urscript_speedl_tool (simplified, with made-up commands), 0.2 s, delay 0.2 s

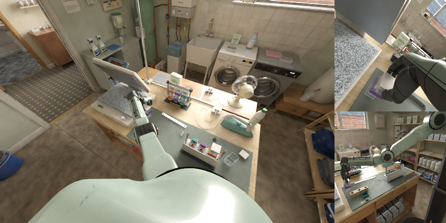R -184 786 695, 1 100 0, 52 -1 86, 49, tips 19 17 148, 31 85 150, 8 86 149, -14 51 68. Base. Camera 944, 0 78 63, 100 0 0

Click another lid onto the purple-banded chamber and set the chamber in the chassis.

speedl(in_tool([-0.003, 0.000, -0.004, 0.00, 0.00, 0.00]), a=5)
rq_move(179)
set_thumb([0.000, 0.000, 0.000])
set_index([0.000, 0.000, 0.000])
set_middle([0.000, 0.000, 0.000])
set_ring([0.000, 0.000, 0.000])
set_base([0.000, 0.000, 0.00])
